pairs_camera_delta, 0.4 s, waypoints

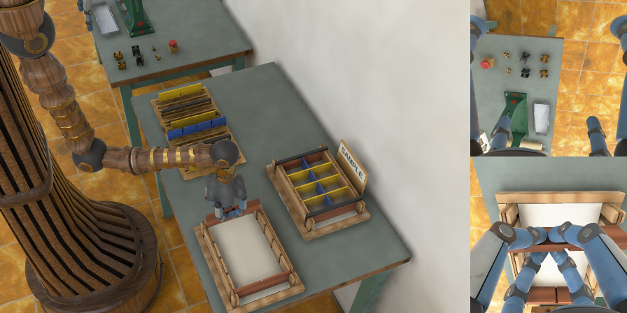R -28 177 1657, 0 66 75, 92 30 -26, 15, tips 0 -17 178, 15 -2 178, -2 17 178, -16 3 178. L -543 -599 2113, 7 64 77, -35 74 -58, 195, tips 0 110 179, 110 0 179, 0 -110 179, -110 0 179. Base. Camera 1487, 0 -66 -76

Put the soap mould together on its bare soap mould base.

R: position x=-1 y=+6 z=+8 rotation rx=+0.2 ry=+1.1 rz=-0.4 grip=-15 thumb thumb_x=+0 thumb_y=+10 thumb_z=-6 index index_x=-13 index_y=+10 index_z=-8 middle middle_x=+11 middle_y=-14 middle_z=-8 ring ring_x=+15 ring_y=-11 ring_z=-9 | L: position x=+0 y=+0 z=+0 rotation rx=+0.1 ry=+0.1 rz=+0.0 | base forward=+0 left=+0 turn_left=+0.0
